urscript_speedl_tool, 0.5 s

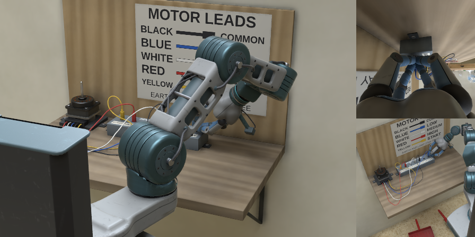R 67 651 1601, -59 67 44, -81 -52 -28, 5, tips 0 -11 156, 11 0 157, 0 13 160, -13 0 160. Camera 719, 0 37 93, 100 0 0

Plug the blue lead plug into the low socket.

speedl(in_tool([0.008, -0.007, 0.009, 0.00, 0.00, 0.00]), a=5)
rq_move(255)
set_thumb([0.000, 0.000, 0.000])
set_index([0.000, 0.000, 0.000])
set_middle([0.000, 0.000, 0.000])
set_ring([0.000, 0.000, 0.000])
